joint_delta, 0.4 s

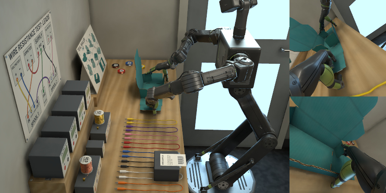R joints 59 57 -84 129 18 -88 90, 438 -234 43, 14 -11 -98, 95 -27 16, 96, tips 4 -9 123, 27 136 105, -1 113 123, -13 112 120, -29 108 100. L joints 96 36 -130 89 -27 32 97, 466 104 11, 0 -10 -100, -3 99 -10, 29, tips 16 -16 107, 16 -78 108, 6 -43 74, -10 -40 66, -22 -39 59. Torso joints 451. Base. Camera 487 1630 1051, 2 -85 -53, -100 -2 0

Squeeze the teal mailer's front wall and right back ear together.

R503493503475554505481500t499500499i498482513m507493504r500500500l500500500 L499498501496501502500499t499499500i500500499m500500501r500500500l500500499 B500500500
